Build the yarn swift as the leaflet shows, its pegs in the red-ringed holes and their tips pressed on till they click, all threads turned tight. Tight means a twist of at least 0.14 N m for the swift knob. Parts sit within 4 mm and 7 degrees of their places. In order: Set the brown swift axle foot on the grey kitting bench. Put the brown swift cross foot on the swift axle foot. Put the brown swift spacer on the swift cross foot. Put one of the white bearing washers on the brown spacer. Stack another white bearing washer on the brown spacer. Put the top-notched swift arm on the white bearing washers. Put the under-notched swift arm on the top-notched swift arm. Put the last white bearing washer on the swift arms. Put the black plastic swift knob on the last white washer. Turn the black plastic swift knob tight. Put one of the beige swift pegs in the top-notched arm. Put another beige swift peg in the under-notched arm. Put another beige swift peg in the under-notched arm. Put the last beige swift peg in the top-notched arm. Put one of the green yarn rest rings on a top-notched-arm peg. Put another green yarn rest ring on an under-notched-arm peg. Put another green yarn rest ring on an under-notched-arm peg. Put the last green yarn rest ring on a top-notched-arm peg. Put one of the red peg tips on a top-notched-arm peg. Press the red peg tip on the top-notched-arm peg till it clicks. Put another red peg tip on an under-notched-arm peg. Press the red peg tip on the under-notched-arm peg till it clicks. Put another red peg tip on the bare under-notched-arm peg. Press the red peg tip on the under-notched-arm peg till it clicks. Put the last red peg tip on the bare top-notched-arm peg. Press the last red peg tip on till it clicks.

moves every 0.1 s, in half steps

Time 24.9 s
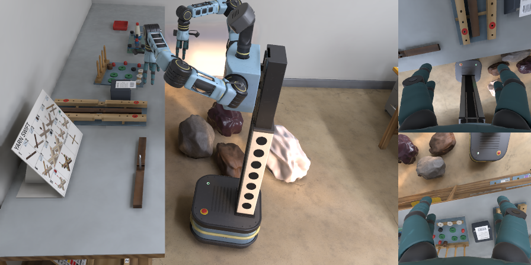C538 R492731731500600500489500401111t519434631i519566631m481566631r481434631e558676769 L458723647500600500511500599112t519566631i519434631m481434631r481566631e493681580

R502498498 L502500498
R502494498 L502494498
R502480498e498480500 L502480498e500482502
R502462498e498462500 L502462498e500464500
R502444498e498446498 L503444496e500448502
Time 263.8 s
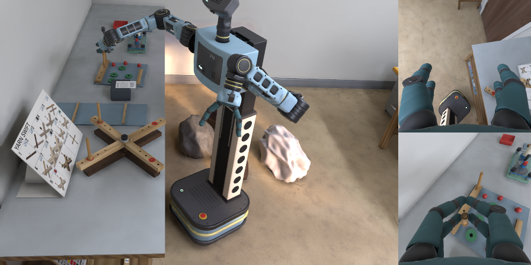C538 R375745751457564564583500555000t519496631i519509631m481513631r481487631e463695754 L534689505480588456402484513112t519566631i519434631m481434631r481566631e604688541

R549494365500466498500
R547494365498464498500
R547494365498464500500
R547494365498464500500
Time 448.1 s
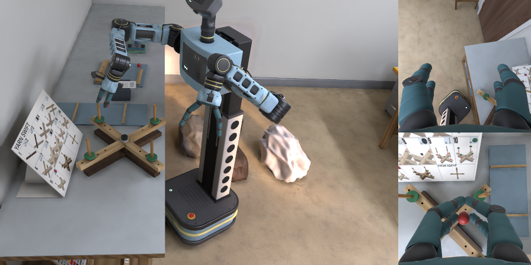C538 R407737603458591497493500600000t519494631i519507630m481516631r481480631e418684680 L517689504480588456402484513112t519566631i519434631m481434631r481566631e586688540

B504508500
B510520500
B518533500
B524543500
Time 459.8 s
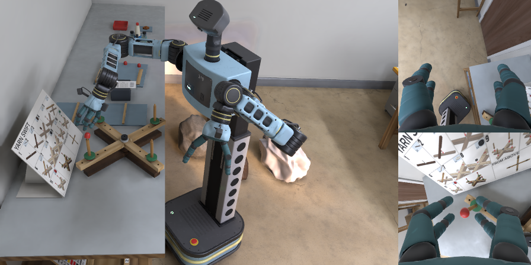C538 R399737557458584466518545588039t519472631i519528631m481528631r481472631e420691652 L522689458480588456402484513112t519566631i519434631m481434631r481566631e591688495

R496532487
R498528487
R500524490t500506500i500495500m500495500r500505500
R499518494
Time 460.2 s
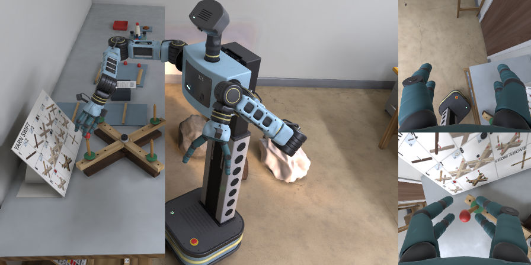C538 R399742554458584466518545588038t519473631i519527631m481527631r481473631e420693650 L522689458480588456402484513112t519566631i519434631m481434631r481566631e591688495

Ri500495500m500495500r500505500
R500504500t500506500i500495500m500495500r500505500
R502502502500500502500t500506500i500495500m500495500r500505500
R502500502t500506500i500495500m500495500r500505500
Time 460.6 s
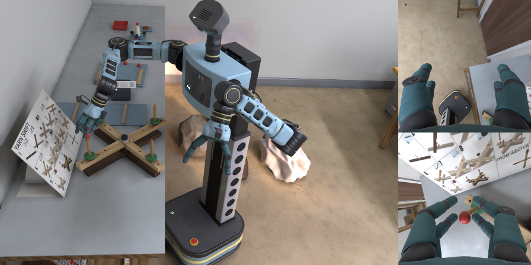C538 R399743554458584466518545588023t519481631i519521631m481521631r481479631e420694649 L522689458480588456402484513112t519566631i519434631m481434631r481566631e591689495

Rt500506500i500495500m500495500r500505500
Rt500506500i500495500m500495500r500505500
Rt500506500i500495500m500499500r500501500
Rt500506500i500495500
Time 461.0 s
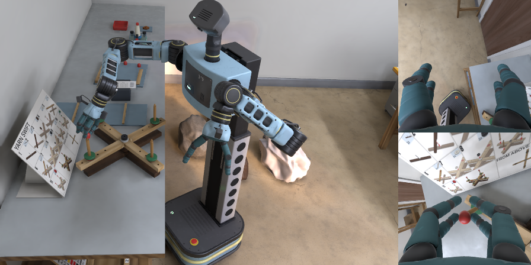C538 R399743554458584466518545588012t519487631i519516631m481519632r481481632e420694649 L522689458480588456402484513112t519566631i519434631m481434631r481566631e591688495

Rt500506500i500495500m500500499r500500499
Rt500506500i500495500
Ri500495500
Ri500495500
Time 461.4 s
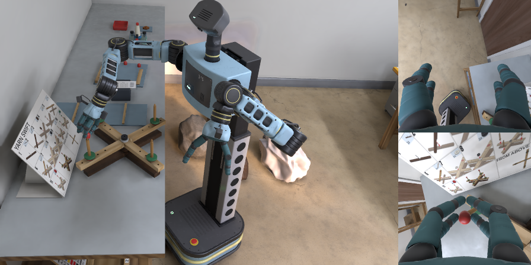C538 R399743554458584466518545588000t519495631i519510631m481519631r481481631e420694649 L522689458480588456402484513112t519566631i519434631m481434631r481566631e591688495

Ri500495500
Rt500503499i500497499m500497499r500503499
Rt500506498i500494497m500493498r500507498
Rt500505498i500495497m500494498r500506498
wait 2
R500498502504500499500m500495499r500505499
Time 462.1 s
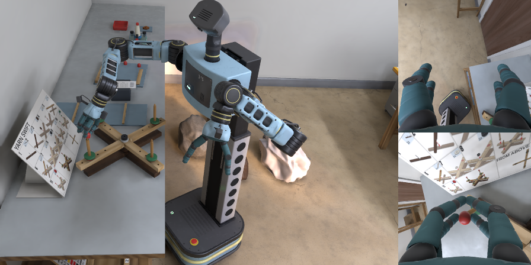C538 R399743554458584466518545588000t519497631i519509631m481518631r481482631e420694649 L522689458480588456402484513112t519566631i519434631m481434631r481566631e591688495

R500498502509500498500
R500498500511500498500t500503498i500495498
R500498500511500498500
R500498500511500498500e503488476
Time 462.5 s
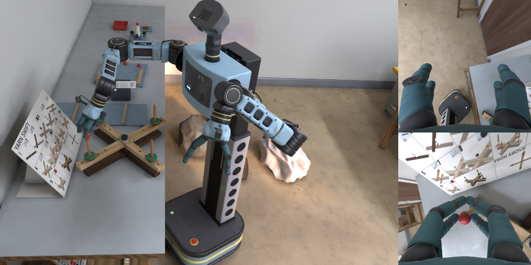C538 R398743553459586471519539590000t519496631i519509631m481518631r481482631e420693647 L522689458480588456402484513112t519566631i519434631m481434631r481566631e591688495

R500498500511500498500
R500498500511500496500t500503499i500496498
R500498500511500498500t500502499
R500498500511500498500
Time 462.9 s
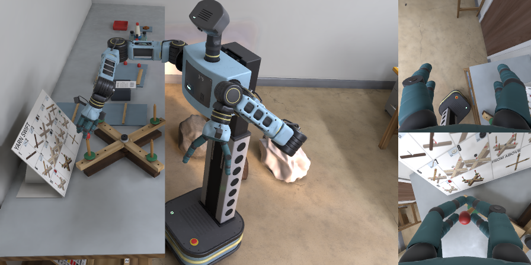C538 R398743553460589477519533592000t519496631i519509631m481518631r481482631e421691643 L522689458480588456402484513112t519566631i519434631m481434631r481566631e591688495

R500498500511500498500
R502498500513500498500
R502498500513500498500
R500498500511500498500
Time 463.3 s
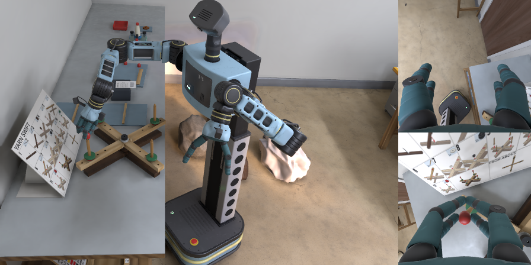C538 R398743553461591483520526595000t519496631i519509631m481518631r481482631e421690639 L522689458480588456402484513112t519566631i519434631m481434631r481566631e591688495

R500498500511500498500
R500498500511500498500
R500498500511500498500
R500498500511500498500
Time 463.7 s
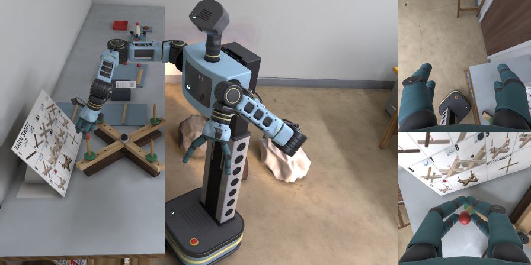C538 R398743552463592488520520596000t519496631i519509631m481518631r481482631e422690636 L522689458480588456402484513112t519566631i519434631m481434631r481566631e591688495

R500498500511500498500
R500498502511500498500
R500498500511500498500
R500500500511500498500i500497498
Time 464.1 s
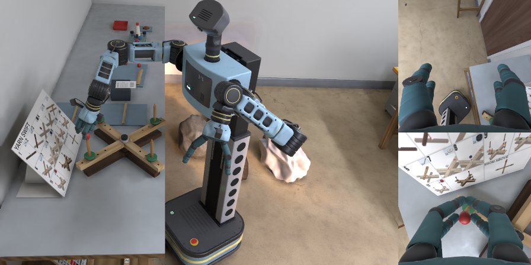C538 R398743552464593494520514597000t519496631i519509631m481518631r481482631e423689632 L522689458480588456402484513112t519566631i519434631m481434631r481566631e591688495

R502500500511500498500
R500498500513500498500
R500498500513500498500t500502499
R500498500511500498500
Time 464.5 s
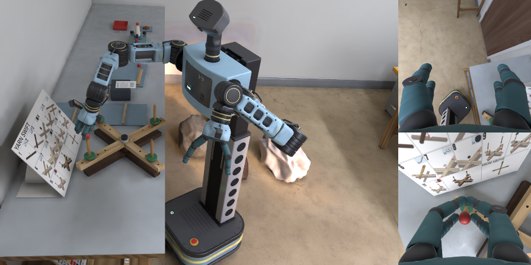C538 R398743552465594501520506598000t519496631i519509630m481518631r481482631e424689628 L522689458480588456402484513112t519566631i519434631m481434631r481566631e591688495

R502498500511500498500
R500498500511500498500
R500498500509500498500
hold
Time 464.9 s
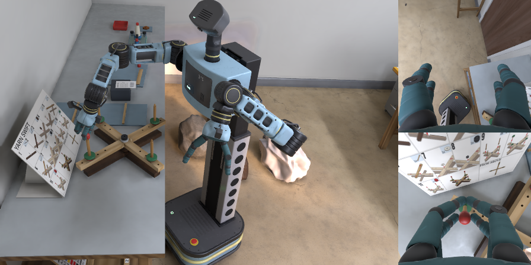C538 R398743551466594506520501598000t519496631i519509630m481518631r481482631e426688624 L522689458480588456402484513112t519566631i519434631m481434631r481566631e591688495

hold
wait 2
Rt500499499i500498499m500496499r500504499
Rt500489500i500507500m500501499r500499499
Rt500479501i500516501m500506500r500494500
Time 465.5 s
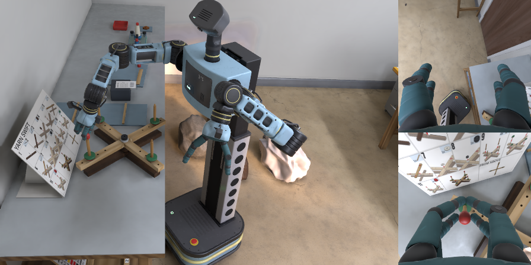C538 R398743551467594507520500598000t519494630i519510630m481519631r481482631e426688624 L522689458480588456402484513112t519566631i519434631m481434631r481566631e591688495

Rt500478501i500519501m500508500r500492500
Rm500507500r500492500
Ri500507500r500495500
Rt500498500r500498500
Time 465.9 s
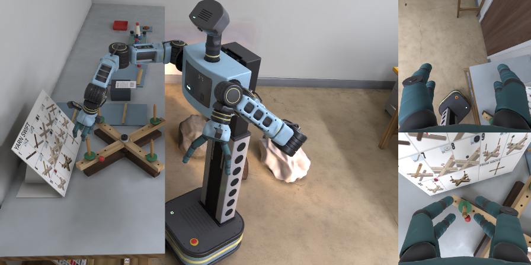C538 R398743551467594507520500598038t519472631i519527631m481526631r481474631e426688624 L522689458480588456402484513112t519566631i519434631m481434631r481566631e591688495

hold
Rt500501500
Ri500499500
hold
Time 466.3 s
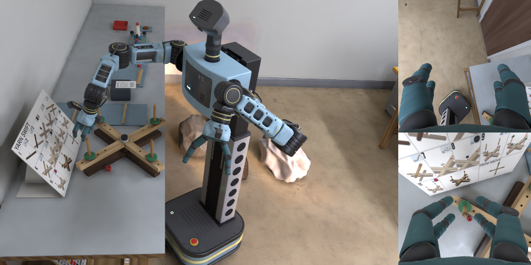C538 R398743551467594507520500598039t519473631i519528631m481527631r481473631e426688624 L522689458480588456402484513112t519566631i519434631m481434631r481566631e591688495

hold
hold
hold
hold
